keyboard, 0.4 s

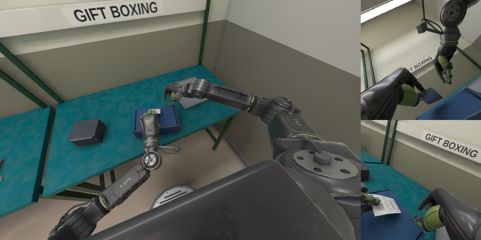R -71 457 472, -42 91 7, -59 -33 73, 6, tips 15 31 124, 15 62 125, 7 43 75, -10 41 66, -22 39 60. L -127 448 367, -15 42 90, 7 91 -41, 0, tips 15 -42 124, 16 -53 126, 6 -44 67, -10 -41 59, -22 -41 54. Base. Head -20 53. Camera 585, 0 80 59, 100 0 0

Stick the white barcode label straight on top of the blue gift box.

R> a27 f5 s10 x1 L> a2 f15 w3 i1 q1 l4
